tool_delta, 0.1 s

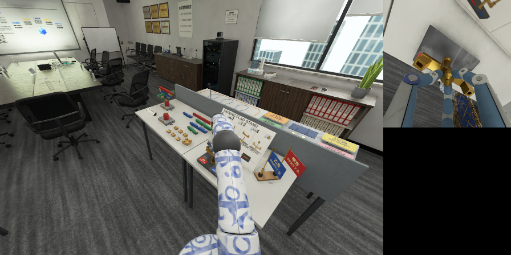R 149 673 682, 1 100 0, 71 -1 -70, 22, tips 0 -18 145, 16 9 146, -16 12 146. Base. Camera 800, 0 58 82, 100 0 0

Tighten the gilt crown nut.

R499501497500500501486t500499500i500499500m501500500 B500500500
